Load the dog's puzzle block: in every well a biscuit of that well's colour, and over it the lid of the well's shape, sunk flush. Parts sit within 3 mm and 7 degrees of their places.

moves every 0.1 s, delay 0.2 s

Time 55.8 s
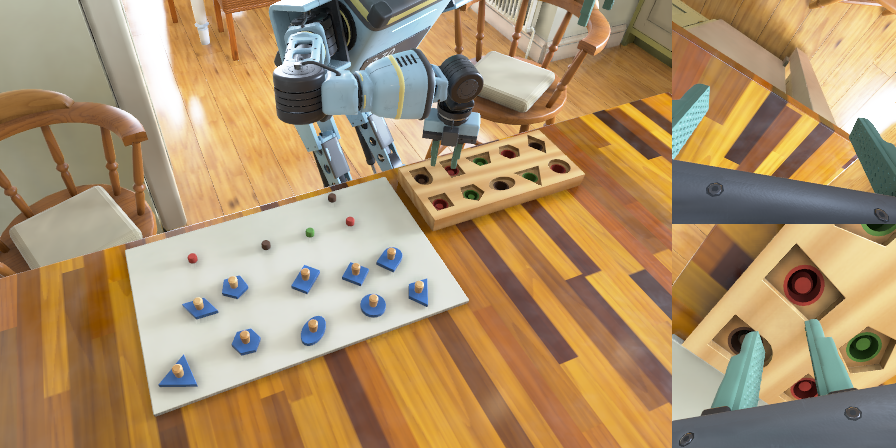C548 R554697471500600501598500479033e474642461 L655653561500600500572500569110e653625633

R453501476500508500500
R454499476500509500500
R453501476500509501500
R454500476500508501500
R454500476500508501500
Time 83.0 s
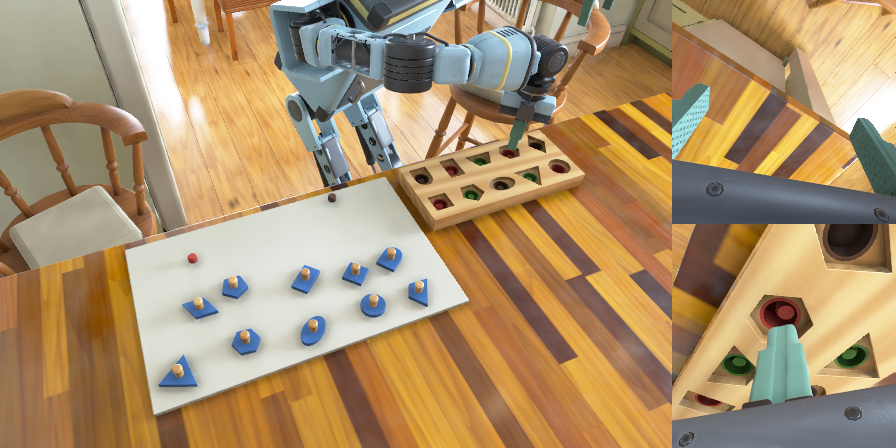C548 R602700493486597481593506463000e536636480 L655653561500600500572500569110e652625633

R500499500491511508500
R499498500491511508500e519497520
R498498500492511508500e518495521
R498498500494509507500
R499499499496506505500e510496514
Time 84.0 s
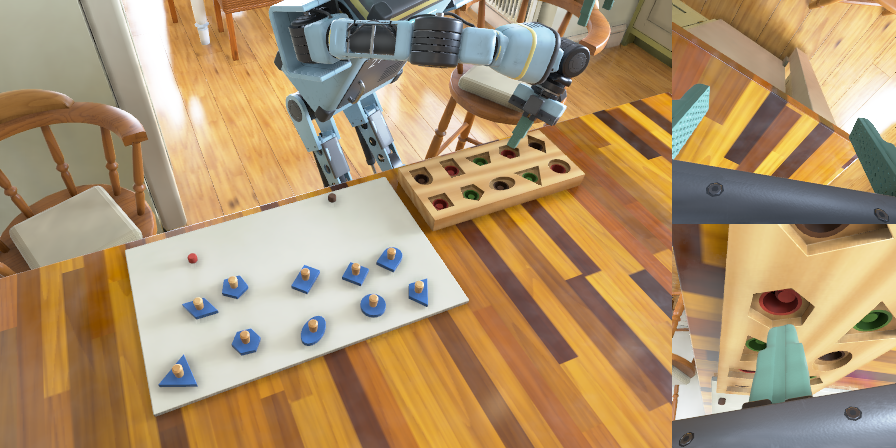C548 R601699492460586469577514438000e549634494 L655653561500600500573500569110e653625633

R501516500
R501517500
R500512500
R500508500
R500504500
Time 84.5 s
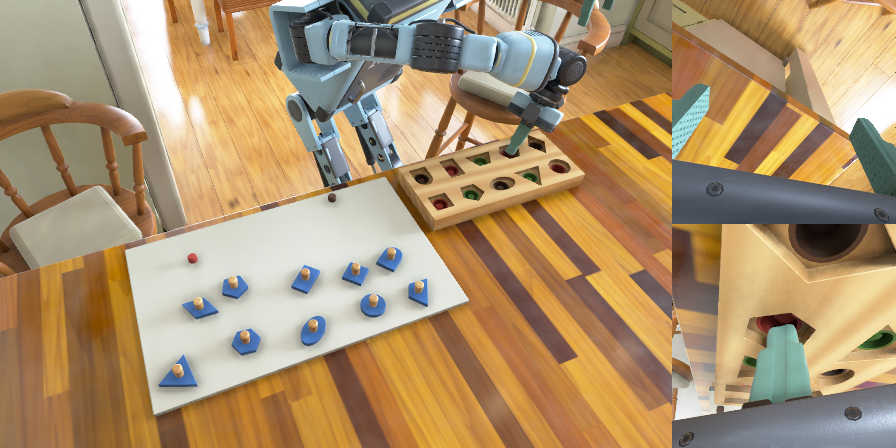C548 R601705492460586469577514438000e550637494 L655653561500600500572500569110e653625633

R500502500
hold
R499501501
R498501502
R498501502
R498501502
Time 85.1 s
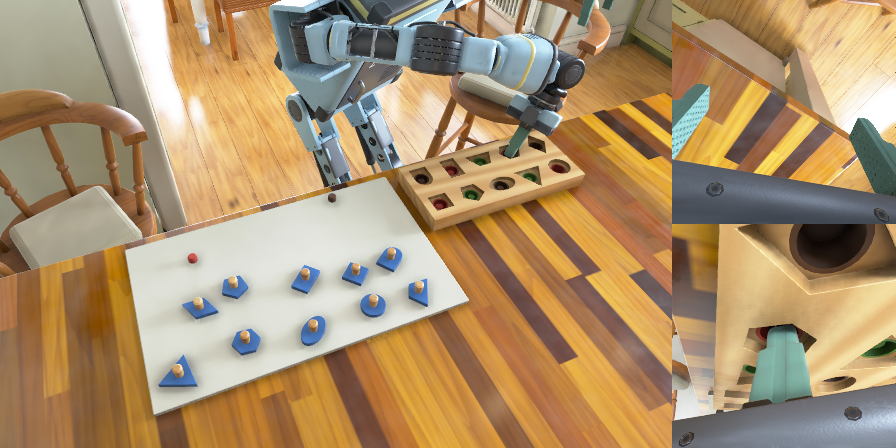C548 R601706493460586468577513438000e549638494 L655653561500600500572500569110e653625633

R498501502
hold
R499499501
R499495500
R500487500
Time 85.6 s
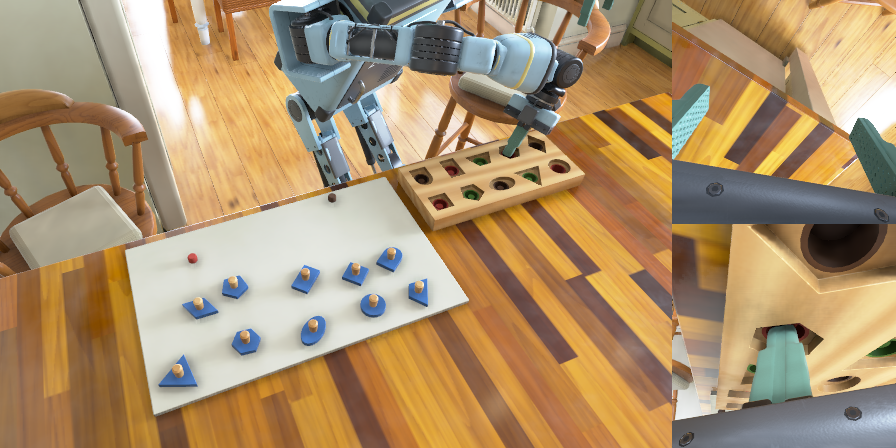C548 R600706493460586468577513438000e549637493 L655653561500600500572500569110e653625633

R500482501500500499533
R500487501502500497500
R501494500505501494500
R501496500508501490500
R501496500510501488500
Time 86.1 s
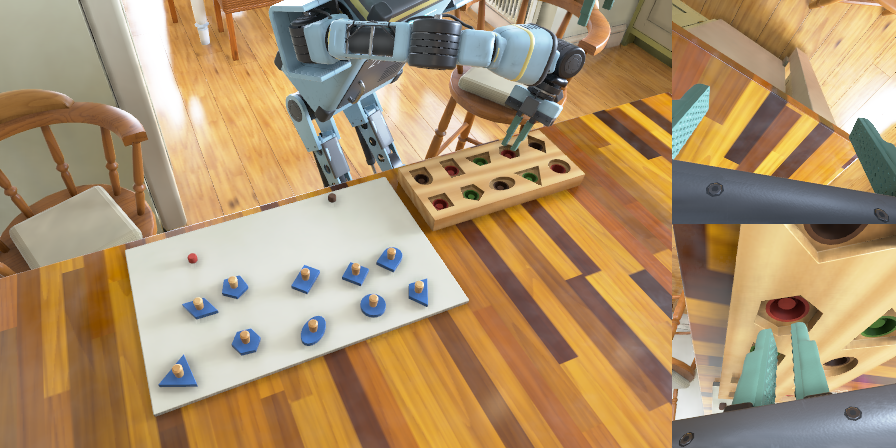C548 R600700494463588471578512438028e546634491 L655653562500600500572500569110e652625633

R500497498511501487500
R499499497511501486500
R499500497511501486500
R499501498511501487500
R500501499509501489500
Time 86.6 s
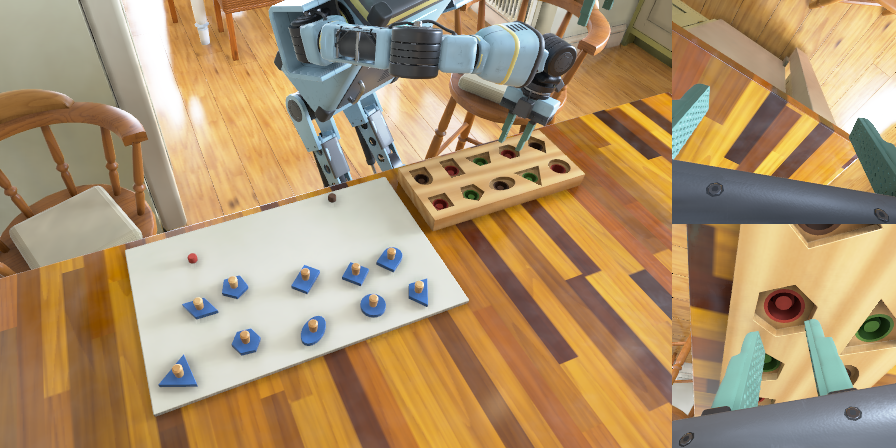C548 R600698493485598489579505438033e532633479 L655653561500600500572500569110e652625633

R501500499506501492500
R501499500503500496500
R500500500501500499500
hold
hold
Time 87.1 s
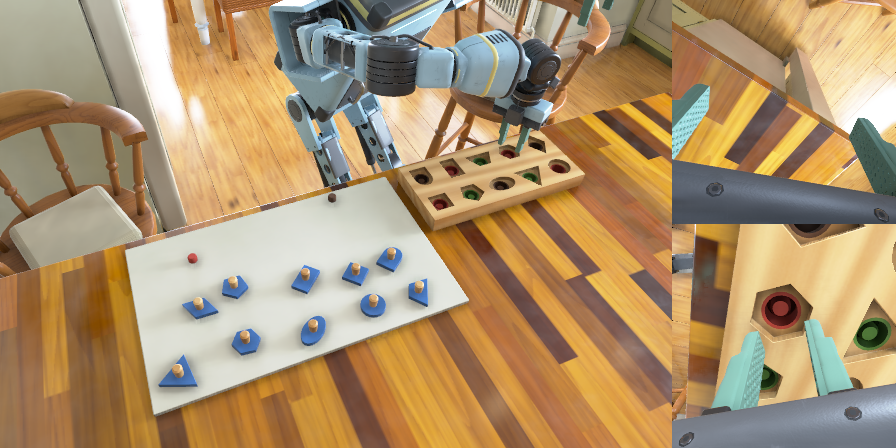C548 R600698492500600501578501438033e525635473 L655653561500600500572500569110e652625633

hold
R490498497500501500500
R478496494
R465496489500502500500e466493486
R456497485500503500500e458492485
R450499484500504500500
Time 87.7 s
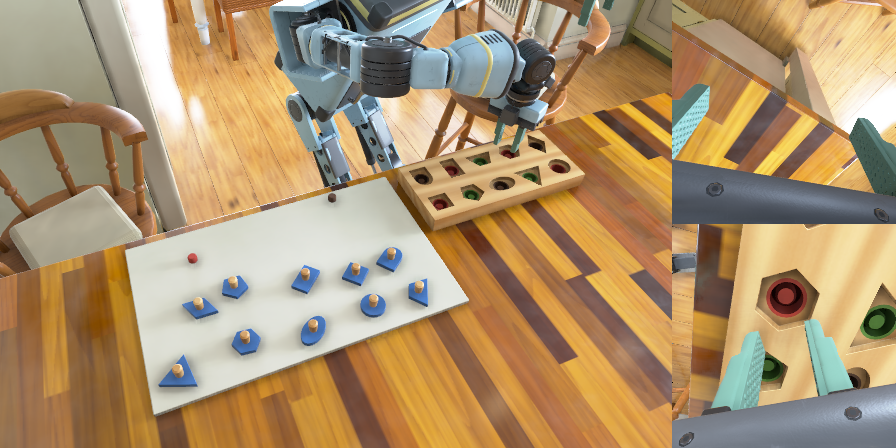C548 R594697490500600501577501437033e517633469 L655653561500600500572500569110e652625633

R449500484500504500500
R449501484500503501500
R450500484500503501500
R450500484500503501500
R450501484500503501500e447506500
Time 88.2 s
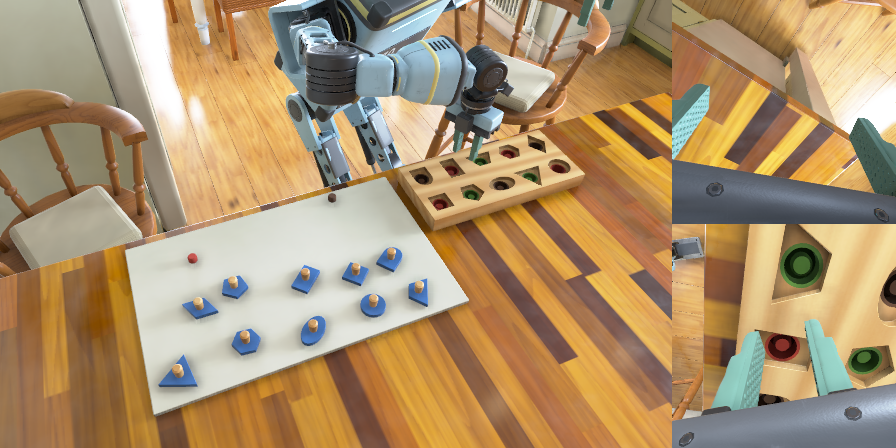C548 R567697481500600500573500432033e489634463 L655653561500600500573500569110e653625634

R449501485500503501500e447507504
R450500485501504500500
R450500484501504500500
R450501484500503501500
R450501484500503501500
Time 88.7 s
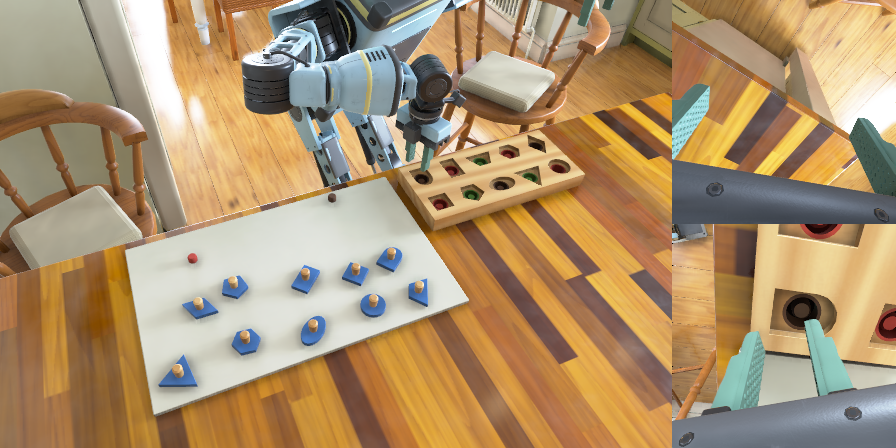C548 R539697472500600501568500427033e459641465 L655653561500600500572500569110e653625634

R450500484500503501500
R450501484500503500500
R451501484500503500500
R456503486500503501500
R464505488499503501500
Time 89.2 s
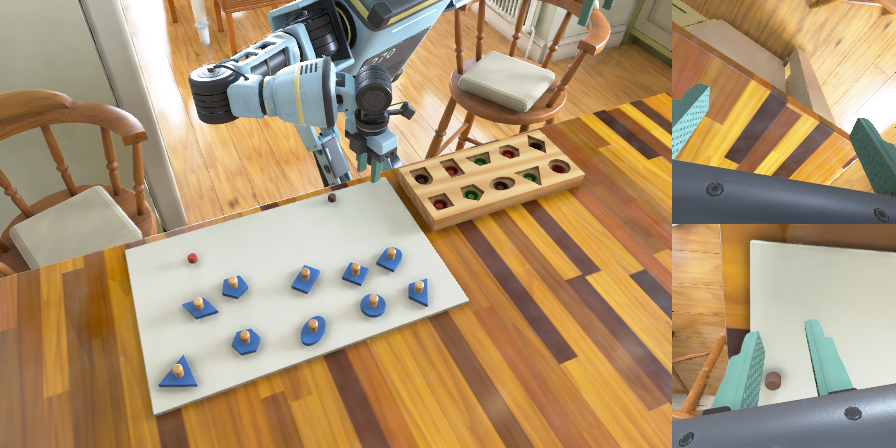C548 R512697463500600500564500423033e434654477 L655653561500600500572500569110e653625634

R476506492499503501500
R487507496
R495504498500501500500
hold
R500500500
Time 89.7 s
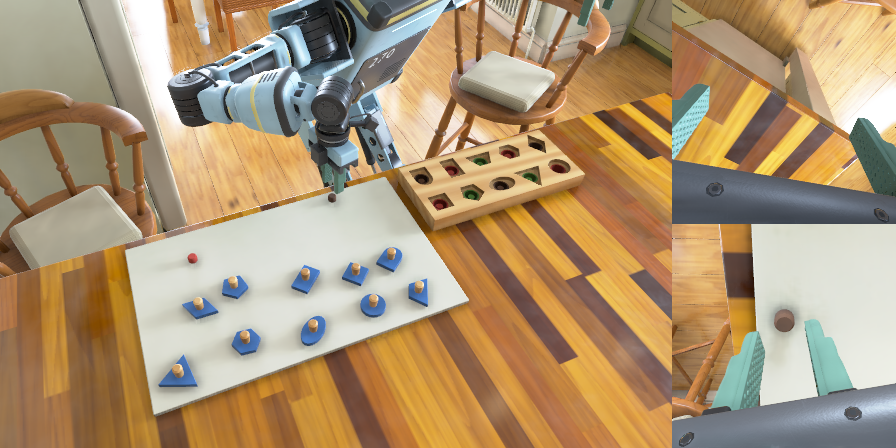C548 R497699458499600500560500420033e426659484 L655653561500600500572500569110e653625634

hold
R500502500
R501507500
R501513500
R500514500
R500512500
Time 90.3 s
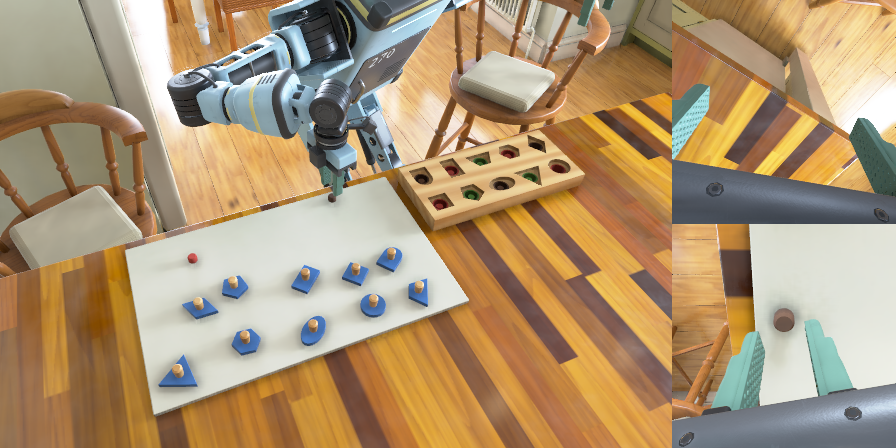C548 R497702458499600500560500420033e425660484 L655653561500600500572500569110e652625634

R500508500
R500505500
R500503500
hold
hold
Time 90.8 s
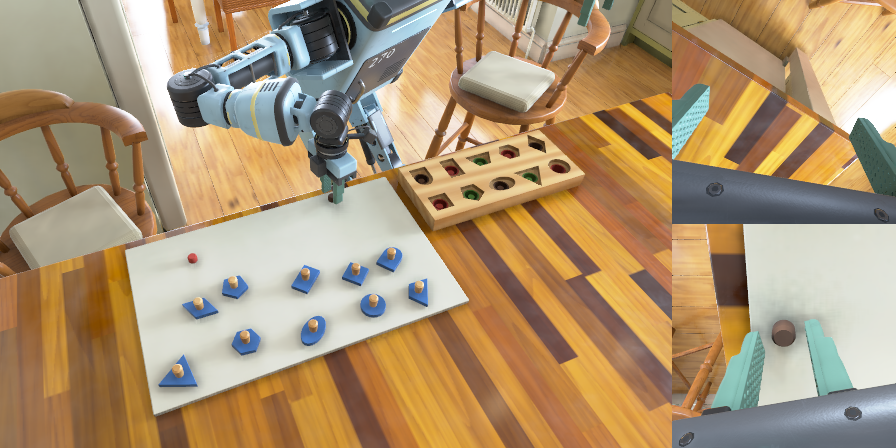C548 R497707458499600500560500420033e425660485 L655653561500600500572500569110e652625633

R500500500500500500482
hold
hold
hold
R500499500
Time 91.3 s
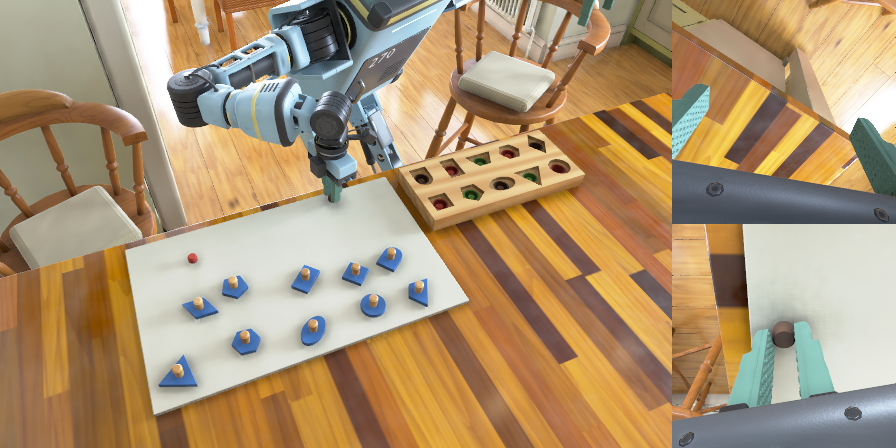C548 R497707458499600500560500420017e425660485 L655653561500600500572500569110e652625633

R500493500
R502486501
R508477503
R518472506500501500500
R531477511500502500500
R543485515500503501500
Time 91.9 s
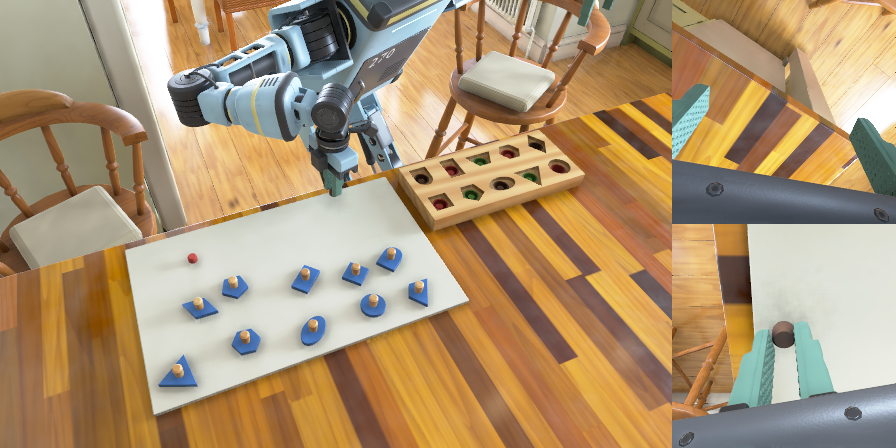C548 R499699459500600500560500420017e428658481 L655653561500600500572500569110e652625633

R548493516500503501500e539475474
R550498516500503500500e543475476
R549499517500503499500e544476480
R549500517501503499500
R550499517
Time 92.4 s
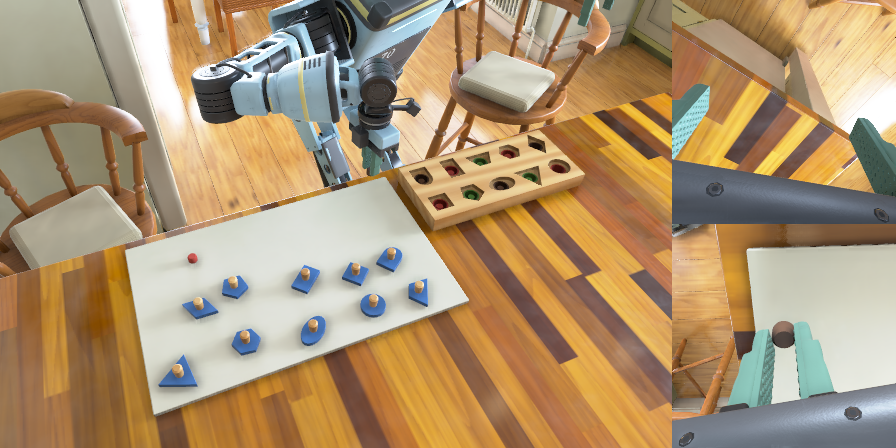C548 R524694467499600500555500417017e450645468 L655653561500600500572500569110e653625633

R550500517500502500500
R550500517500503500500
R550499516500503499500e553486496
R549499516500503499500e553487500
R549500516e552490503
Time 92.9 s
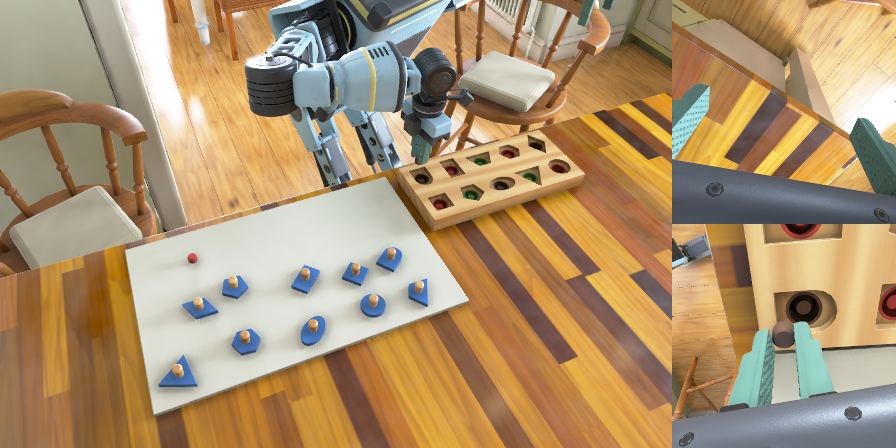C548 R549694476499600501552501414017e473638463 L655653561500600500572500569110e652625633

R550500517500502499500
R550499517500503500500
R550499517500503500500
R550500517499503499500
R549500516499503499500
